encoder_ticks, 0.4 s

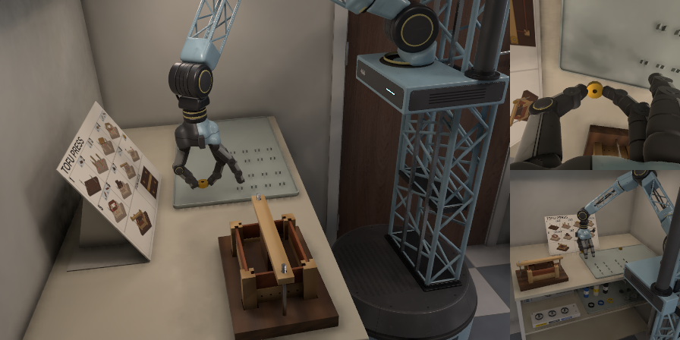R joints 11 56 41 96 -48 47 -135, 730 214 87, 0 0 -100, -99 -13 0, 23, tips 0 -25 175, 30 100 175, 0 22 177, -30 98 174. Torso joints 581. Camera 752 1290 687, -13 -87 -48, -98 18 -4
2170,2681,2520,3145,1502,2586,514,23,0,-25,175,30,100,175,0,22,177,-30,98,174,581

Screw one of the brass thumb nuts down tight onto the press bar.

2135,2642,2580,3171,1502,2628,490,8,0,-8,169,30,96,175,0,-6,165,-30,95,176,580
